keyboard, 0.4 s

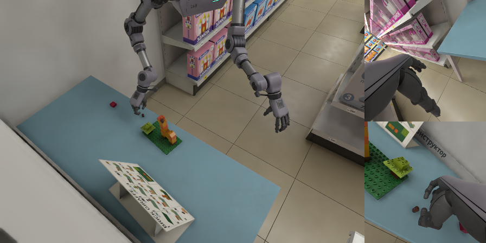R -298 1068 922, 0 100 0, -60 0 -80, 12, tips 15 27 108, 23 65 109, 5 43 74, -11 40 66, -27 37 59. L 434 958 731, 0 100 0, -39 0 92, 96, tips 15 12 123, 26 -105 124, 5 -106 125, -16 -106 122, -40 -102 103. Base. Camera 1121, -3 79 61, 100 4 0

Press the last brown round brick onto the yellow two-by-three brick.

R> f1
